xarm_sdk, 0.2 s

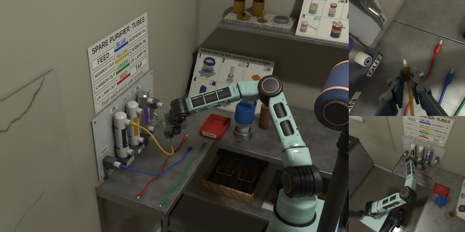R 636 -228 100, 37 -43 -82, -77 -64 -1, 14. Base. Camera -30 1148 1189, 36 -76 -54, -90 -43 0
arm.set_servo_cartesian([636.1, -228.5, 99.8, -179.5, -34.5, -50.6])
arm.set_gripper_position(83)
base.move(0.0, 0.0, 0.0)

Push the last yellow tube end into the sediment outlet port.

arm.set_servo_cartesian([636.1, -209.7, 132.8, -179.7, -34.9, -41.5])
arm.set_gripper_position(0)
